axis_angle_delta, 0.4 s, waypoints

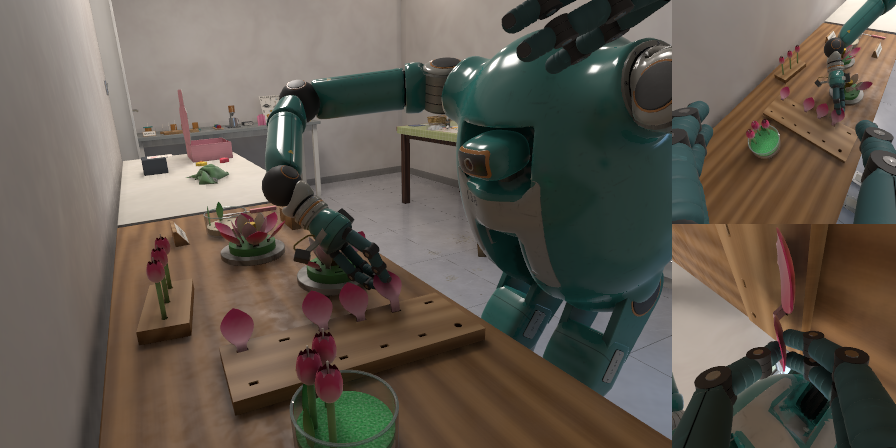R 381 7 844, -46 64 -61, -4 -70 -71, 0, tips 0 -8 145, 12 6 146, -12 7 146. L 392 315 1175, 51 -70 -50, -84 -52 -13, 126, tips 0 75 145, 12 -74 147, -12 -74 147. Base. Camera 716 597 1159, -38 -87 -31, -91 42 -6

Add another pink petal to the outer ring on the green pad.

right position: 0.0 -0.4 2.5; rotation: 0.00 -0.01 1.00 6.0; thumb: 0.0 0.4 -0.2; index: 0.0 -0.3 -0.2; middle: 0.0 -0.4 -0.1
left position: 0.0 0.0 0.0
base: 0.0 0.0 0.0
